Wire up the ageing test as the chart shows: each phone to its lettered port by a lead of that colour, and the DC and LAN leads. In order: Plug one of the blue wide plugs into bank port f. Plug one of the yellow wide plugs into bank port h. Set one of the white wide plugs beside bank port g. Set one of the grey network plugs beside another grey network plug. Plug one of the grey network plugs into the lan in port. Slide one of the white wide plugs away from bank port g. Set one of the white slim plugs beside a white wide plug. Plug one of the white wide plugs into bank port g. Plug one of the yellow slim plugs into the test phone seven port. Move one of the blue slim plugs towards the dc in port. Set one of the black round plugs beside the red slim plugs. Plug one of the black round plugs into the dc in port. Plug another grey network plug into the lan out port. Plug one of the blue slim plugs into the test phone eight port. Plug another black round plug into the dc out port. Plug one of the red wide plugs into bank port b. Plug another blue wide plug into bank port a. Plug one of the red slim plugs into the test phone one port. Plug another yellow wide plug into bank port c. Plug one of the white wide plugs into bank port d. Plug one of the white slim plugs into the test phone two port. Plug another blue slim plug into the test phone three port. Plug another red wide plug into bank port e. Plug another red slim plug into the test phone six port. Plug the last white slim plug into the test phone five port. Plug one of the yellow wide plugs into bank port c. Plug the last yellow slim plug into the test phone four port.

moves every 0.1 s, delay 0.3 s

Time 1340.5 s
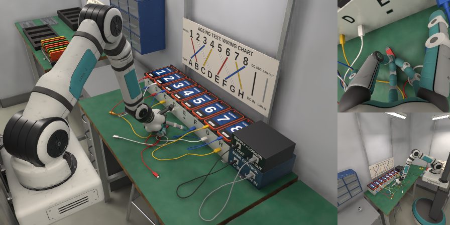C535 R494712526539576551454565439002t500492644i601467639m508506643r493506643l399467639e454570459

Rt500502499i498501501m498502500r502501500l502500501
Rt500503499i497501501m497501500r503500500l503501501
Ri497501502r503500499l504502502
Rt500502499i496501502l505502502
Rt500502499i496501502r503500499l504501502
hold
Rt500502499i498501501
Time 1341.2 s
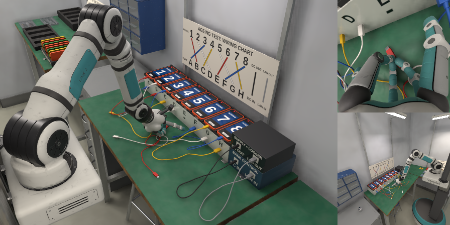C535 R494712526539576551454565439001t500493644i594470643m508505643r494505644l407470643e454570459

hold
hold
Ri499500500
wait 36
R500500499
R500498499
R500495500
R500491500500501500500t500502499m497500499
R501489501500502500500
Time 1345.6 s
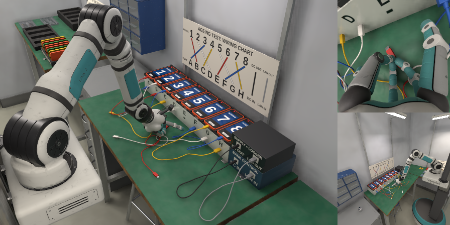C535 R494712526539576551454565439001t500493644i589471645m508505643r494505644l410471645e454570459

R502487502500507500500t500496503i524492484m500504503r499504503l477493484
R503486503500512500500t500499503m498502503r502501503
R506487502501514499500t500501502m497500502r502500502
R510489501501515499500t500504500m496497500r504496500
R514490499501516499500t500505500m495495501r505494501
